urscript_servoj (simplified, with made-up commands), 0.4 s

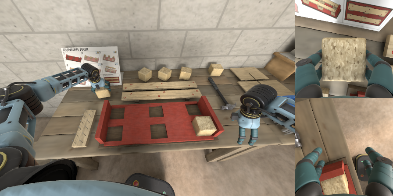R joints 75 66 -83 112 -112 101 45, 438 -351 124, 0 -34 -94, -100 0 1, 102, tips 19 -59 131, 19 59 131, -19 59 132, -19 -59 131. L joints 71 59 -86 69 -109 60 -47, 590 472 46, 30 16 -94, 47 -88 -1, 83, tips 19 50 131, 19 -50 132, -19 -50 131, -19 50 132. Torso joints 711. Base. Head 14 49. Camera 131 20 595, 63 16 -76, 24 -97 0
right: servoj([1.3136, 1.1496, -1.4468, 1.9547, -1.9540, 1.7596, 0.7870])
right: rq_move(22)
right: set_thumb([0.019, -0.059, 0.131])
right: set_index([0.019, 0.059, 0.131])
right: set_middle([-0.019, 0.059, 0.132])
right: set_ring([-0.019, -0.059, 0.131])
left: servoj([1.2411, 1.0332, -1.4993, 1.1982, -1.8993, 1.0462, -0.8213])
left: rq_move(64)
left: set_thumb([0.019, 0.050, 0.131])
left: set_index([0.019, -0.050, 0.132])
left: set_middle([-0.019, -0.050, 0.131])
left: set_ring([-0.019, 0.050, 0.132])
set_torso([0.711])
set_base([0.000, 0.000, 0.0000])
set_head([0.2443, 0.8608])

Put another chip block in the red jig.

right: servoj([1.3132, 1.1506, -1.4469, 1.9554, -1.9543, 1.7586, 0.7868])
right: set_index([0.019, 0.060, 0.131])
right: set_middle([-0.019, 0.059, 0.131])
right: set_ring([-0.019, -0.060, 0.131])
left: servoj([1.3927, 1.1241, -1.4316, 1.3818, -1.8878, 1.2799, -0.7999])
left: rq_move(99)
left: set_thumb([0.019, 0.021, 0.129])
left: set_index([0.019, -0.006, 0.125])
left: set_middle([-0.019, -0.005, 0.124])
left: set_ring([-0.019, 0.005, 0.124])
set_base([0.000, 0.000, -0.0003])
